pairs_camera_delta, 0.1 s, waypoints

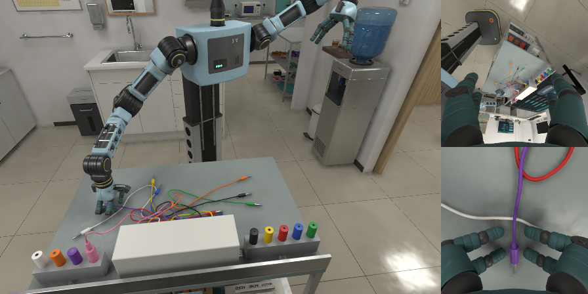R -412 239 958, 1 82 58, -10 57 -81, 25, tips 19 -21 109, 19 20 108, -19 20 109, -19 -21 109. L 410 -391 919, -33 88 33, 57 47 -67, 112, tips 19 66 131, 19 -66 131, -19 -66 131, -19 66 131. Base. Camera 734, -1 -82 -57

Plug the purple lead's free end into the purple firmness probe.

R: position x=+0 y=+2 z=+2 rotation rx=+0.2 ry=+0.0 rz=+0.0 grip=-8 thumb thumb_x=+0 thumb_y=+5 thumb_z=+0 index index_x=+0 index_y=-4 index_z=+1 middle middle_x=+0 middle_y=-4 middle_z=+1 ring ring_x=+0 ring_y=+5 ring_z=+0 | L: position x=-1 y=+0 z=-1 rotation rx=+0.0 ry=+0.1 rz=+0.1 | base forward=+0 left=+0 turn_left=+0.0
